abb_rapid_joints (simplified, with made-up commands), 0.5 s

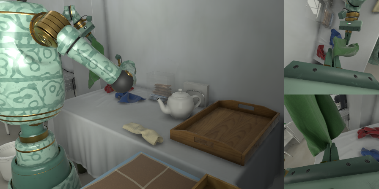R joints 44 29 -55 90 128 -61 -51, 450 18 189, -7 95 -30, 99 5 -9, 2. L joints 86 33 -64 127 104 -117 35, 452 66 374, 50 -26 -83, -86 -6 -50, 2. Torso joints 346. Base. Camera -338 -1048 495, 68 66 -31, 68 -73 -5
T_ROB_R: MoveAbsJ [44.4,28.9,-55.1,89.8,128.3,-60.6,-51.0], v10, fine, tool0;
T_ROB_R: g_MoveTo 1.7;
T_ROB_L: MoveAbsJ [86.0,32.6,-63.9,127.0,103.7,-117.3,34.9], v10, fine, tool0;
T_ROB_L: g_MoveTo 2.0;
Set_torso [346.5];
Set_base [0.0,0.0,0.0];

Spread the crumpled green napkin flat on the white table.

T_ROB_R: MoveAbsJ [46.9,32.5,-57.3,93.0,125.7,-59.1,-48.1], v40, fine, tool0;
T_ROB_R: g_MoveTo 0.0;
T_ROB_L: MoveAbsJ [86.6,31.6,-64.9,126.3,103.9,-117.9,35.8], v10, fine, tool0;
T_ROB_L: g_MoveTo 0.0;
Set_base [0.0,0.1,0.0];
